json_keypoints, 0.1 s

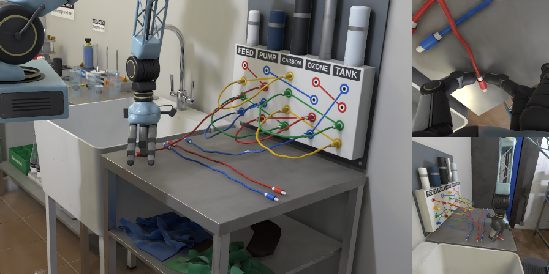R 468 216 856, 1 -9 -100, -41 -91 7, 15, tips 0 -20 158, 30 124 157, 0 18 160, -30 124 157. Base. Camera -33 -1335 1436, 40 87 -30, 91 -40 5
{"arm": {"points": [466.6, 226.6, 975.2, 475.4, 232.0, 854.4, 461.3, 200.2, 857.0], "thumb": [0.0, -20.0, 157.8], "index": [30.3, 124.4, 156.6], "middle": [0.0, 18.2, 160.1], "ring": [-30.3, 124.4, 157.0]}, "base": [0.0, 0.0, 0.000]}

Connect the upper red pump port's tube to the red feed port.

{"arm": {"points": [467.3, 227.2, 978.8, 476.1, 232.5, 858.0, 462.0, 200.7, 860.6], "thumb": [0.0, -20.8, 158.3], "index": [30.3, 124.4, 156.5], "middle": [0.0, 18.5, 160.3], "ring": [-30.3, 125.2, 156.7]}}
